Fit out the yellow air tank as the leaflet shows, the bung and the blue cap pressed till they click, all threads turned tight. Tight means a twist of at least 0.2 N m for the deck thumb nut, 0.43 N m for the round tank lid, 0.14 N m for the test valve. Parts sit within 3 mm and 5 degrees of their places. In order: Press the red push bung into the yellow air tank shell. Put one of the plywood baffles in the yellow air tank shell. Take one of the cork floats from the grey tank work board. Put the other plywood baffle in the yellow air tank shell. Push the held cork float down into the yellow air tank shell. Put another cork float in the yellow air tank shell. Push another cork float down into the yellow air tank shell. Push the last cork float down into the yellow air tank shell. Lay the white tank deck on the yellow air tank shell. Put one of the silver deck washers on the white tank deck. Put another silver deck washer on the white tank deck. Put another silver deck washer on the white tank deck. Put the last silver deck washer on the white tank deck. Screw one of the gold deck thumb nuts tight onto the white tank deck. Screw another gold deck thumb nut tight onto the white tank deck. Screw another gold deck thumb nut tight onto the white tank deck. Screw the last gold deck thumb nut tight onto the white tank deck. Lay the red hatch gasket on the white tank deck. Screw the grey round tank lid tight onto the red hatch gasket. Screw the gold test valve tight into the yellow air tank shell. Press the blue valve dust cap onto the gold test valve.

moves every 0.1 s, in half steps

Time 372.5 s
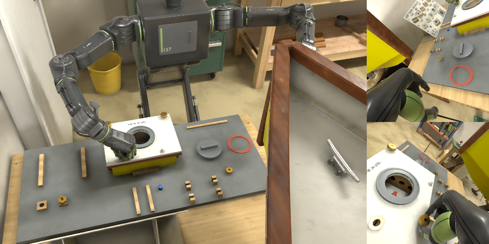C544 R452738452499600500600501500010t514529624i515562625m507544572r490540563l479540558e393689514 L593724500500600500555500584022t515479624i515427625m507457574r490460566l479461560e624677593

R497496502499594498500t503513497i502487496m500500497r500500497
R498496504499588498500m500500497r500500497l500500498
R500498503499584498500m500500497r500500497l500500498e472480527
R500498503500580500500
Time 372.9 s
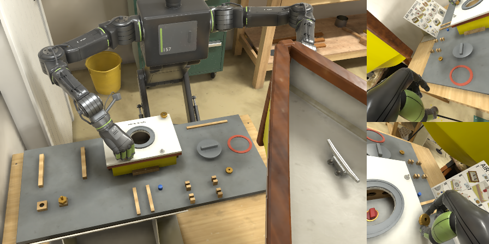C544 R451738452500600501579501438009t514529624i515563625m507544569r490540560l479540555e383686523 L593724500500600500554500584022t515479624i515427625m507457574r490460566l479461560e624677592

R501498504500576500500m500500497r500501497l500501498
R501498504500578500500
R500498503500582500500m500500497l500501498
R501498504498588501500
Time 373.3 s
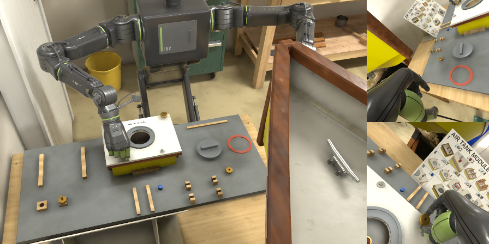C544 R451738453500600501531501405009t514529624i515563625m507544566r490541557l478541552e383684523 L593724500500600500555500584022t515479624i515427625m507457574r490460566l479461560e624677592

R501498504498598501500t504512497m500501497r499501499l500501498
R502498503498606501500
R502498503500610500500e577490442
R501498502501610502500r500502499
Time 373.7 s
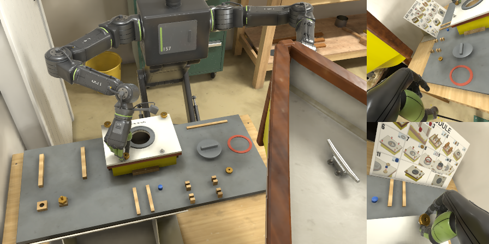C544 R451738453501600501457501410010t515529624i515562625m507545563r490542556l478542551e394683514 L593724500500600500555500584022t515479624i515427625m507457574r490460566l479461560e624677592

R501496502500610503500
R504498502500610503500e596488453
R504500502501610502500e596466463
R501498502501610502500e599452470
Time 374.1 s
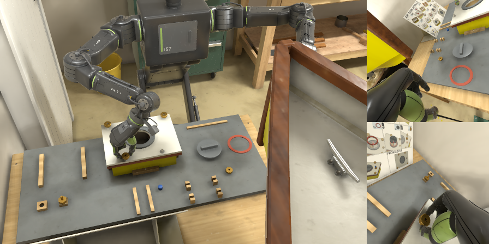C544 R451738454501600501405501470010t514529624i515562625m507545563r490543556l478542550e413680504 L593724500500600500555500584022t515479624i515427625m507457574r490460566l479461560e624677592

R501498502501610502500e597456479
R500496500500604503500e587474485
R502496499498586501500e568494489
R500498500498566501500e550500495
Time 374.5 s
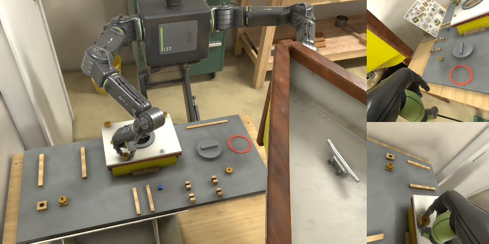C544 R452738454500600501409500542010t515529624i515563626m507545563r490543556l478542550e430674501 L593724500500600500554500584022t515479624i515427625m507457574r490460566l479461560e624677592

R497498500500534500500
hold
R497498500499502498500
hold
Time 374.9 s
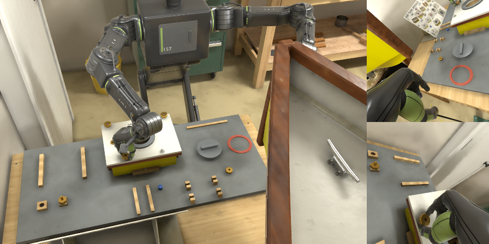C544 R452738454500600501417500556010t515529624i515563626m507545563r490543556l478542550e433674501 L593724501500600500554500584022t515479624i515427625m507457574r490460566l479461560e624677592

hold
R496496498498478501500t503508498i501491498
R495496496497454502500t500502500i500498500
R493496497497428502500t500498500i500501500
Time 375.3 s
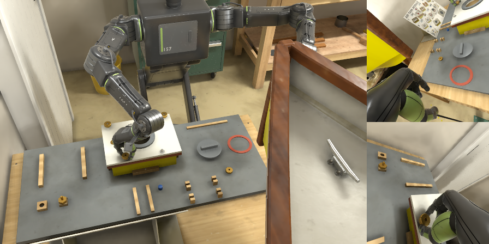C544 R452738454500600500409500542011t515529624i515564626m507545563r490543556l478542550e431672501 L593724500500600500555500584022t515479624i515427625m507457574r490460566l479461560e624677592

R493496497498406501500t500496500i500503499e451462517
R494496499500392500500t500494500i500506499m500500501r500499501l500500501
R496498501500390500500t500495500m500499505r500498504l500498504e431470526
R497498502500390500500t500498500m500498507r500499503l501497504
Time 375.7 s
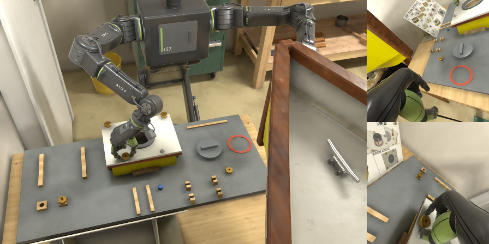C544 R451738453500600499406500467019t515523624i515570625m507544564r490542557l478541552e418665506 L593724500500600500555500584022t515479624i515427625m507457574r490460566l479461560e624677592

R496498501500390500500t500501500m499498508r500498506l500499503e407506535
R497496500500388500500m499500506r500500504l501498503
R497498500500390500500i500499500m500500502r500500504l501498503
R500498500500392500500m500501502r500500502l501499503e412536549
